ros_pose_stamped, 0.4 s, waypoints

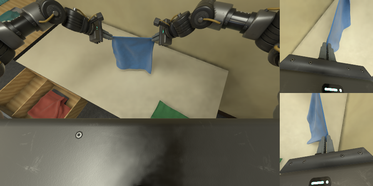R 661 -80 508, 47 48 -74, 85 -3 52, 5. L 676 168 507, 40 -54 -74, -90 -7 -43, 4. Base. Head 0 66. Camera 110 0 996, 41 0 -91, 0 -100 0
right_pose: {position: {x: 0.6614, y: -0.0804, z: 0.5085}, orientation: {x: 0.621, y: 0.696, z: 0.360, w: 0.015}}
right_gripper: {position: 0.0049}
left_pose: {position: {x: 0.6759, y: 0.1680, z: 0.5074}, orientation: {x: 0.637, y: -0.682, z: 0.358, w: 0.044}}
left_gripper: {position: 0.0038}
base: {forward: 0.0000, left: 0.0000, turn_left: 0.000}
head: {pan: 0.000, tilt: 1.151}

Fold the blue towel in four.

right_pose: {position: {x: 0.6616, y: -0.0823, z: 0.5064}, orientation: {x: 0.593, y: 0.722, z: 0.355, w: 0.030}}
right_gripper: {position: 0.0070}
left_pose: {position: {x: 0.6760, y: 0.1671, z: 0.5062}, orientation: {x: 0.637, y: -0.682, z: 0.358, w: 0.044}}
left_gripper: {position: 0.0061}
base: {forward: 0.0001, left: 0.0000, turn_left: 0.000}
head: {pan: 0.001, tilt: 1.150}
